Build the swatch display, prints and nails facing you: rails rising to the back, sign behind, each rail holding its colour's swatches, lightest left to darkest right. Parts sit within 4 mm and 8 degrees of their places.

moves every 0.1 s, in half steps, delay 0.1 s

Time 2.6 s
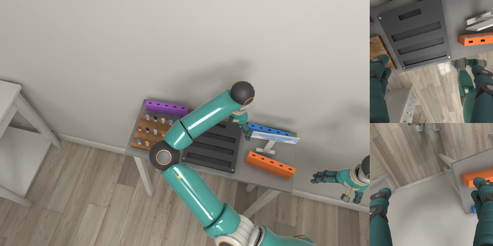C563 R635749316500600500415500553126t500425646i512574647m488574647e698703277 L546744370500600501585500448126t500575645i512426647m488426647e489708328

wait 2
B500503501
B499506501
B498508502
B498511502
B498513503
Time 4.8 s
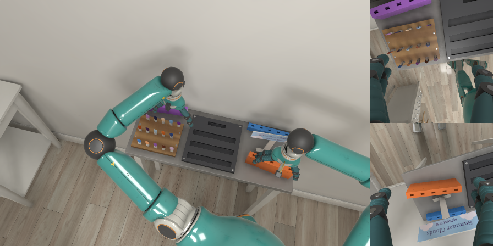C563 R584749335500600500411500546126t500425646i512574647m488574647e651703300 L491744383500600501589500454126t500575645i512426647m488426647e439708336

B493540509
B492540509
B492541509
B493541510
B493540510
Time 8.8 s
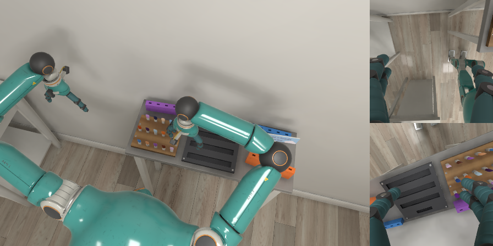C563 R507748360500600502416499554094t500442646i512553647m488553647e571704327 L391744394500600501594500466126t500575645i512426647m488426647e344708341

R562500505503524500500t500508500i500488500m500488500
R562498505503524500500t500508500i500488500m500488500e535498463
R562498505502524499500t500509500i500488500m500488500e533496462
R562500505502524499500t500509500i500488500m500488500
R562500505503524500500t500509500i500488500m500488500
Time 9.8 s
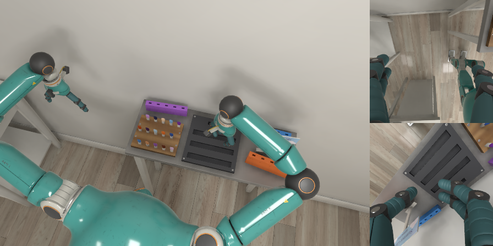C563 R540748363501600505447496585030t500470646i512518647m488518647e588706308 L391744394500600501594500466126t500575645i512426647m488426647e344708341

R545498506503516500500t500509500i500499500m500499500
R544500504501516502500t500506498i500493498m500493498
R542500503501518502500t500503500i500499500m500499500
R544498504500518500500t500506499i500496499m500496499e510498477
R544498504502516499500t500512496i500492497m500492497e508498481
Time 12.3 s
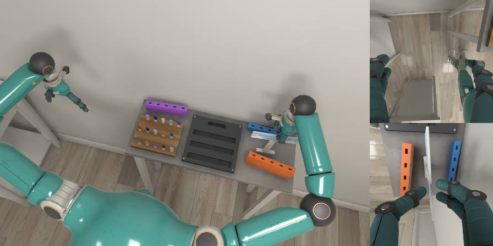C563 R593748368501599511516489598014t500484645i512515646m488515646e598710290 L391744394500600501594500466126t500575645i512426647m488426647e344708341

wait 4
L500500500500502497500
L500502500502504496500
L502502499502504496500
L502502499501504494500
L503502498501506494500
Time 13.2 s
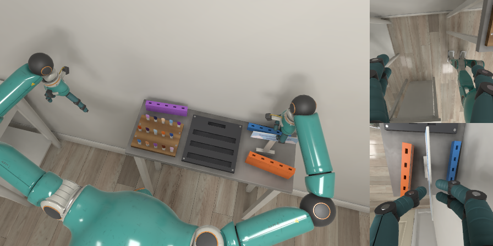C563 R593748368501599511516489598014t500484645i512515646m488515646e598710290 L391744394502600501593498464126t500575645i512426647m488426647e343710340

L504502499502508493500
L507502500503508490500e492524503
Re498494501 L509504498503510490500
L513506500503512490500e495524506
L516506501503514490500e496530511
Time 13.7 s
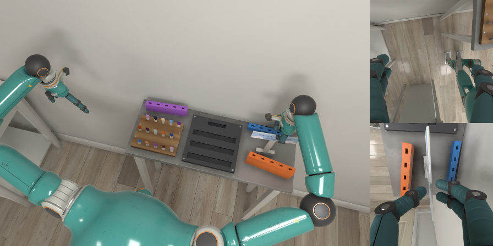C563 R593748368501599510516490598014t500484645i512515646m488515646e597710290 L393745394510599503590492458126t500575645i512426647m488426647e342714340

R500502500 L520506500501514489500e498532514
L524506499501516489500e500528513
L530508500503518488500e502530516
L536504500505522486500e506530521
L540504499504524489500e510530525
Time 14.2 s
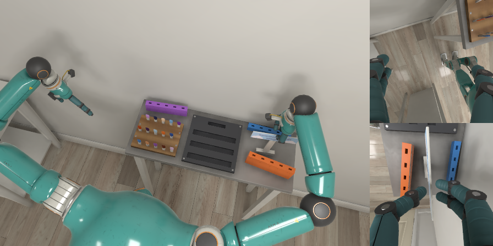C563 R593748368501599511516489598014t500484645i512515646m488515646e597709290 L400747394520598503582485445126t500575645i512426647m488426647e341722344

L544502499504526489500e513530530
L552500498506528488500e517530535
L558496496506530488500e525524539
L564498494507532490500e526526540
L568490490508534491500e534516544
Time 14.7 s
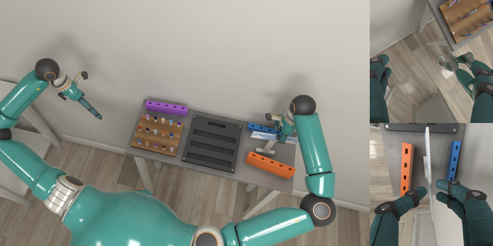C563 R593748368501599510516490598014t500484645i512515646m488515646e597709290 L413747393531595501564480425126t500575645i512426647m488426647e345729352

L571488488508536491500e537512545
L575482483511538491500e543502545
L575488480511538494500e545500546
L574478475512538496500e551492547
L575476470513540497500e551486544
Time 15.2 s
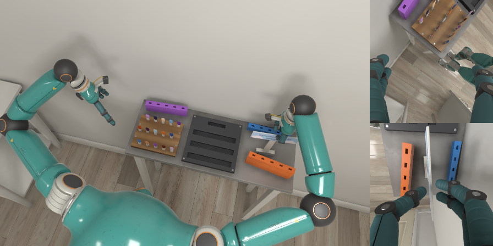C563 R593748368501599510516490598014t500484645i512515646m488515646e597709290 L433743389537593498533485407126t500575645i512426647m488426647e356732364

L574476465516540501500e555476541
L572474462517540502500e558470539
L568474457518542504500e560466535
L564476456518540504500e558462529
L559476455519538505500e560450522
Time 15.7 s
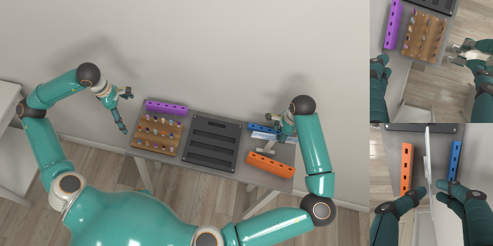C563 R593748368501599510516489598014t500484645i512515646m488515646e597709290 L453737379534594498496499400126t500575645i512426647m488426647e372725376

L555480453522538509500e556448517
L549478452522536509500e557444512
L542482453521534511500e558442506
L536484455523532513500e554440501
L533484457523530513500e549438495
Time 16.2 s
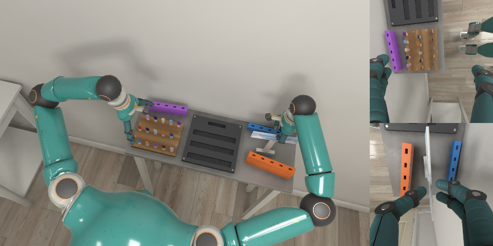C563 R593748368501599510516490598014t500484645i512515646m488515646e597710290 L467731367527596506462516409126t500575645i512426647m488426647e387711380

Re499494498 L527490459521528514500e545444490
L523490462523526513500e543440484
L519496465521522514500e541448484
R500494500502500499500 L516488468520520513500e537442476
R500502500e501508502 L511494471518518514500e533450477
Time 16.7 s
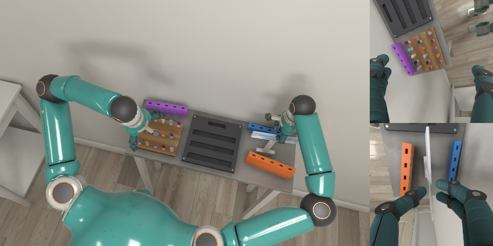C563 R593747368501599511516489598014t500484645i512515646m488515646e597708290 L474728357517596521438527427126t500575645i512426647m488426647e400695377

L509496475520518513500e532454476
L507496480519514511500e524458476
L505496484516512511500e520460474
L503496485513510510500e519464475
L503498488512508509500e517472479
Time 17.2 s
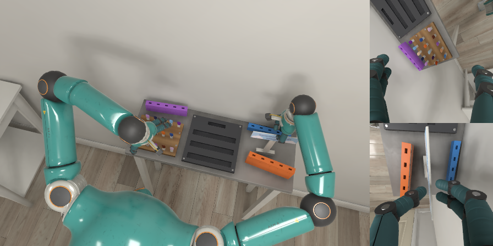C563 R593748368502599511516489598014t500484645i512515646m488515646e597709290 L476727351510593536425530442126t500575645i512426647m488426647e408682371

L503498490512508509500e513474480
L501498492510506507500e511480484
L500496493508504504500
L499498496505502504500
Le502492493
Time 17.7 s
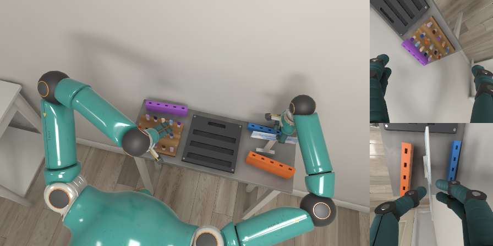C563 R593748368502599511516489598014t500484645i512515646m488515646e597709290 L476726348506589544419530450126t500575645i512426647m488426647e411676366

hold
hold
L500500500500502500500
R500500500
Lt500497500i500503500m500503500
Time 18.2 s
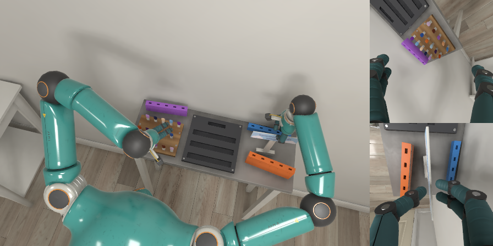C563 R593748368502599511516489598014t500484645i512515646m488515646e597709290 L476726348505589545418530450126t500575645i512426647m488426647e411675365

R500512500 L500506507499498498500t500489500i500511500m500511500
R497526500499500498500t500502500i500498500m500498500 L502514516499494498500t500488500i500512500m500512500
R497536500t500504500i500495500m500495500 L504522528498492497500t500490500i500511500m500511500
R500534500t500504500 L505526536496490495500t500493500i500511500m500511500
R500524500t500504500i500495500m500495500 L505530542495488494500t500494500i500511500m500511500
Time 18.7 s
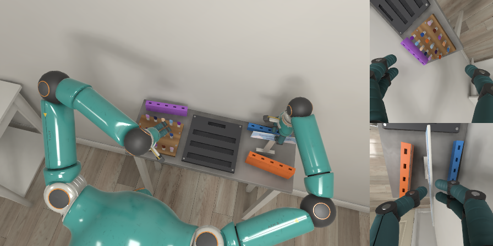C563 R593752368502599510515490598011t500486645i512513647m488513647e598711290 L477729351505589544420531448107t500563646i512439647m488439647e411677367

R500508500t500504500i500495500m500495500 L507534545495486494500t500494500i500511500m500511500
Rt500504500i500495500m500495500 L507534545495486494500t500494500i500511500m500511500e488524517
Rt500500501i500498500m500498500 L505534546496486495500t500493500i500511500m500511500
Rt500506497i500495498m500495498 L504534545495488494500t500492500i500511500m500511500
R500500500t500514493i500490495m500490495 L506536544495488494500t500491500i500512500m500512500
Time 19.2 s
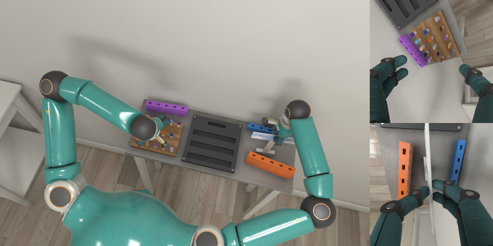C563 R593755368502599510515490598002t500489646i512508647m488508647e598711289 L478737363505591541429532437080t500553646i512456647m488456647e408684372

R497480502t500521488i500485492m500485492 L505534546495486494500t500491500i500512500m500512500
R492456506t500519489 L505534546496486495500t500491500i500512500m500512500
R467456520t500519490i500485493m500485493 L505534546496486495500t500491500i500511500m500511500
R440474536498502501500 L506534544495488494500t500489500i500506500m500506500
R419488549500504500500 L506532544497488492500t500488500i500504500m500504500
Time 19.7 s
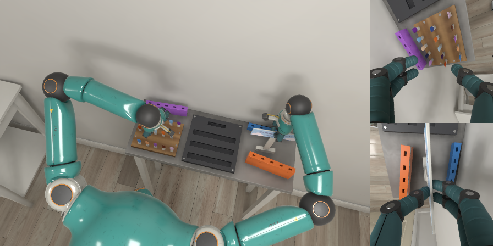C563 R590749370502599510516490598000t500491644i512507646m488507646e597710292 L480747375504593537439532428050t500540646i512473647m488473647e405692377

R412494556500504500500e468490563 L505532542497488492500t500488500e490518507
R407498556500504500500e461488568 L504528538496488495500t500496499i500505499m500505499
R406498558500504500500e455494570 L503524533498490497500t500497500i500501500m500501500
R406498558501504502500e451494571 L504524532498490497500t500497500
R407496559501504502500 L506524531498492497500t500497500
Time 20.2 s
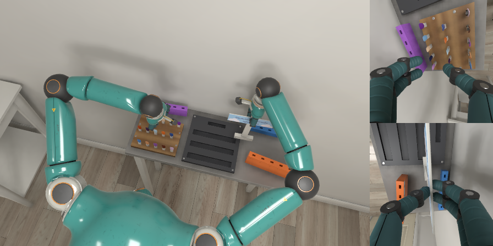C563 R567747384503600509519490598000t500491644i512507646m488507646e587708310 L481755385505594534449532420032t500527646i512478647m488478647e404698379

R410498557501504502500 L506524531498492497500i500499500m500499500
R413498554502504499500 L503524530498490497500
R435504540 L503522530498490497500
R460516523 L503524530496490495500
R485514509 L506524531496490495500
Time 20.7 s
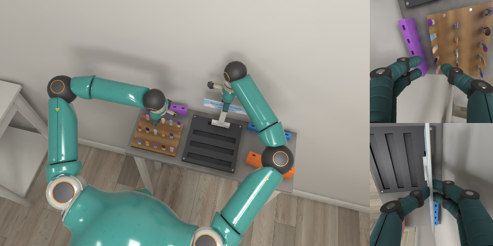C563 R544747399503599510522490597000t500491644i512507646m488507646e572707327 L482761394505595532457531415030t500524646i512477647m488477647e404702381

R497506502501500502500 L504524532496490498500
L504522532496492498500
L504524532498492497500
L503524530498490497500
L503524530498490497500
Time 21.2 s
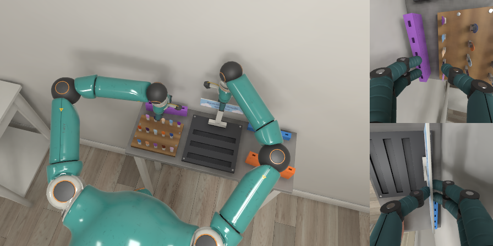C563 R542749400503599511523489597000t500491644i512507646m488507646e571708328 L483768402505596529465529411030t500524646i512477647m488477647e405707383

L504522532498490497500
L504522532498490497500
L503524530498490497500
L503524530498490497500
L505522529498492497500
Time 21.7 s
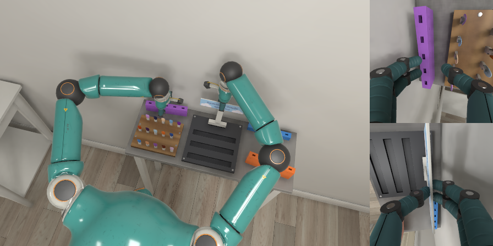C563 R542749400502599511523489597000t500491644i512507646m488507646e571708328 L484774410505596527474527407030t500524646i512477647m488477647e407712385

L505522529498492497500
L504518525498492497500
L502514519
hold
L501502502500498500500
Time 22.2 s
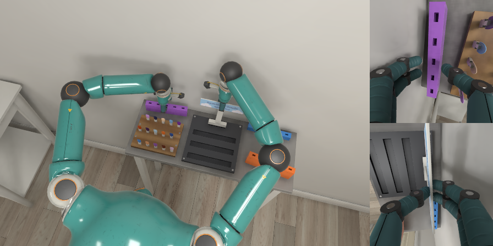C563 R542749400502599511523489597000t500491644i512507646m488507646e571708328 L485779417505597525482525405030t500524646i512477647m488477647e409716386

hold
L500500500500500500500
hold
R498504501500502500500
R500508503
R500510503
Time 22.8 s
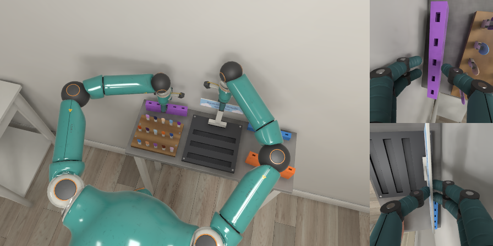C563 R542749400502599511523489597000t500491644i512507646m488507646e571708328 L485780418505597525482525405030t500524646i512477647m488477647e409716386

R498508501
R500508500
R500512500
hold
R500504500
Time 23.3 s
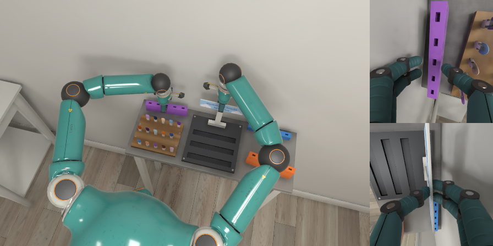C563 R542752400503599511523489597000t500491644i512507646m488507646e572710328 L485780418505597525482525405030t500524646i512477647m488477647e409716386

hold
hold
R500504500
R500508500t500514493i500488494m500488494
R500508500t500505498i500496498m500496498
R500504500t500499500i500501500m500501500e500494497
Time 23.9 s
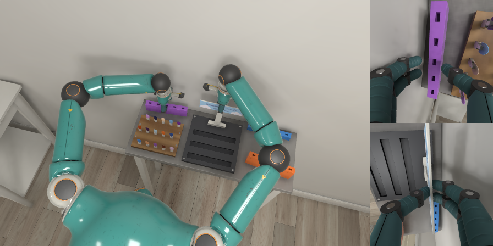C563 R542753400503599511523489597000t500491644i512507646m488507646e572710328 L485780418505597525482525405030t500524646i512477647m488477647e409716386

Rt500498500i500502500m500502500
R500498497t500497500i500503500m500503500
R498474491t500496500i500504500m500504500
R499446483t500496500i500505500m500505500
R507440470502500499500t500488500i500512500m500512500
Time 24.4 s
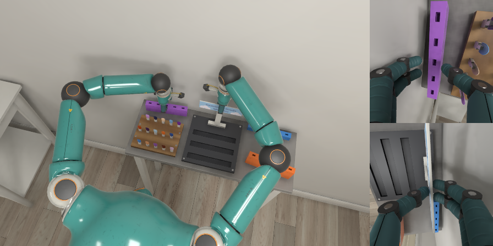C563 R542752400503599510523489597006t500487645i512510646m488510646e572709328 L485780418505597524482525405030t500524646i512477647m488477647e409716386

R520458457502500499500t500490500i500511500m500511500
R538492448503500500500
R553526441504500499500
R564548438504500499500
R569554442504498499500e563518421
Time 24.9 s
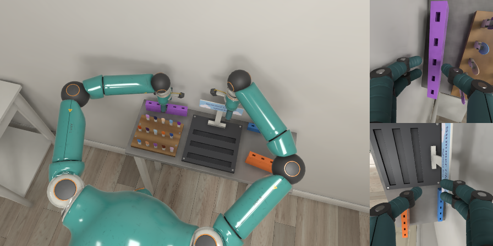C563 R549746388503599513523486596029t500476645i512522646m488522646e582706317 L485780418505597525482525405030t500524646i512477647m488477647e409716386

R575556453504498499500
R577556469504500499500
R583556489504500499500
R586556507504500499500
R587554524504500499500
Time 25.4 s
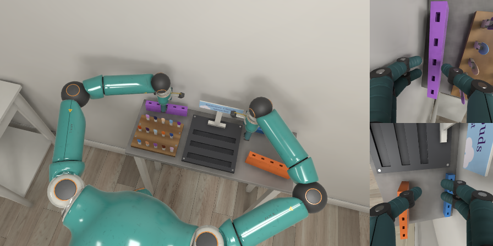C563 R569760378504598518522481596030t500476645i512523646m488523646e595713299 L485780418505597525482525405030t500524646i512477647m488477647e409716386

R585550535504498499500
R583548542504498499500
R580546545503500498500
R569544540505500496500e493520523
R556542533e493518520
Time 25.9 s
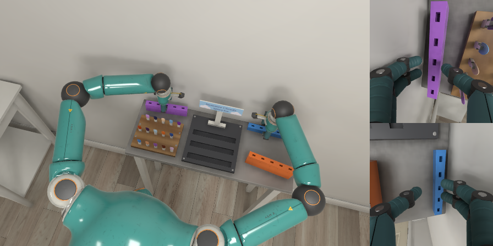C563 R592774387504598521522478595030t500476645i512523646m488523646e596720300 L485780418505597525483525405030t500524646i512477647m488477647e409716386

R532544518e496516511
R513546507
R504526505
hold
hold
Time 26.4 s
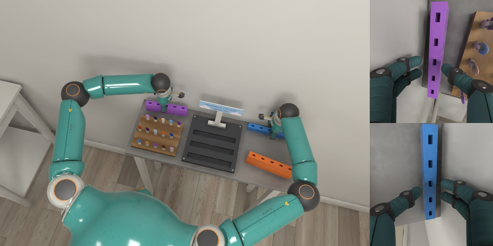C563 R600785391506597523521476595029t500476645i512523646m488522646e595725303 L485780418505597525482525405030t500524646i512477647m488477647e409716386

Rm500501500
hold
Rm500502500
hold
hold
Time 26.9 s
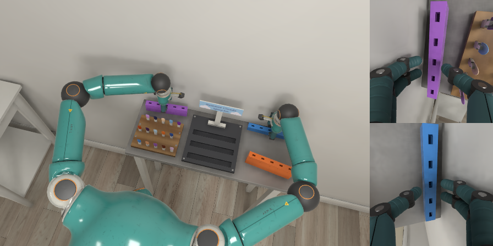C563 R600785391506597523521476595029t500476645i512523646m488522646e595725303 L485780418505597525482525405030t500524646i512477647m488477647e409716386

R501516504500506500500t500500501
R500534507500512500500t500503500i500496500m500497500
R500544507500508500500t500504500i500495500m500496500
R499540506t500505500i500496500m500496500
R500524503t500504500i500496500m500496500
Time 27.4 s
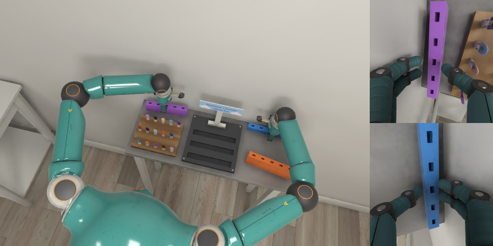C563 R600791392507597524526475593023t500479645i512518646m488519646e595727304 L485780418505597525482525405030t500524646i512477647m488477647e409716386

R498516501t500504500i500501500m500501500
Rt500501500i500499500m500499500
R500510500496498501500t500505498i500497499m500496499
R499482496492484499500t500504498
R495446491488468494500
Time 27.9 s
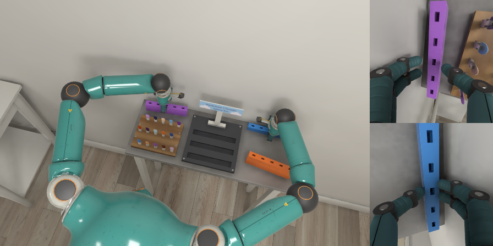C563 R600791392507596525524474593019t500482645i512518646m488519646e596728303 L485780418505597525482525405030t500524646i512477647m488477647e409716386

R491410485488454491500t500503499i500496499
R482398473487444490500t500503500i500497500m500498500
R465412461487432490500t500499502i500500501m500499501e501454484
R448436449485424491500t500501502i500498502m500498501
R431464440487420493500t500502501m500497501
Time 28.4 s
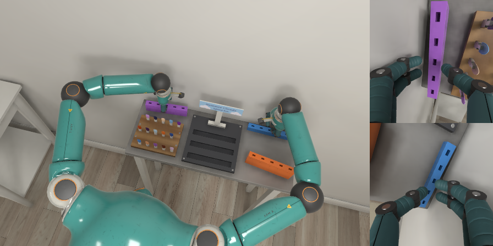C563 R594770385505598517473484595012t500485645i512514646m488514646e595719301 L485780418505597525483525405030t500524646i512477647m488477647e409716386

R421486437488422494500t500504500i500496500m500496500
R447500458490450497500t500505500i500494500m500495500
Rt500505500i500494500m500495500
R499502498498498501500t500505500i500495500m500495500
Rt500504500i500496500m500495500
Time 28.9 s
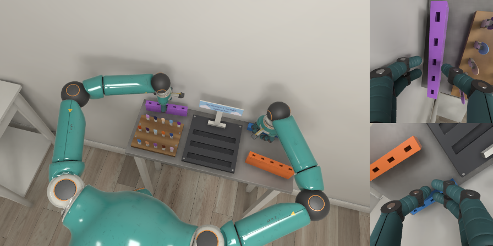C563 R582767374502599511434493575000t500491645i512507647m488508647e597716295 L485780418505597525483525405030t500524646i512477647m488477647e409716386

Rt500504498i500496498m500496498
R500500500t500507496i500493497m500494497
R504504505501506502500t500503498i500497498m500498498
R510512510504516502500t500492500i500508500m500508500
R518518517507526502500t500483501i500515500m500516501
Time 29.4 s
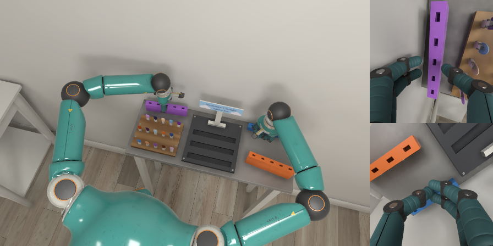C563 R582767375501599512436492577000t500495644i512504646m488505645e597716295 L485780418505597525482525405030t500524646i512477647m488477647e409716386

R522520519507532502500t500482501i500518501m500517501
R523522523508536504500t500488501m500512501
R523524523510536503500
R524524522510536503500
R523522520508536504500
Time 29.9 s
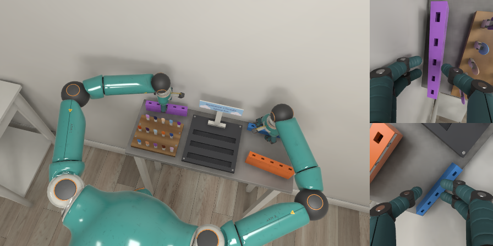C563 R588772380503598518460485590028t500477645i512522647m488522646e598719296 L485780418505597525482525405030t500524646i512477647m488477647e409716386

R521522521508534504500
R521522521509534505500
R521524521509534505500
R523522523510534507500
R523522523510534507500e500508503
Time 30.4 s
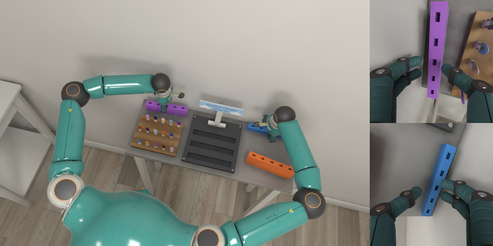C563 R594779386506597525494476597030t500476645i512523647m488522646e598722297 L485780418505597525482525405030t500524646i512477647m488477647e409716386

R524522522510536507500e499508506
R520520520509532505500e498506507
R518518517508528504500
R511512511507518502500
hold
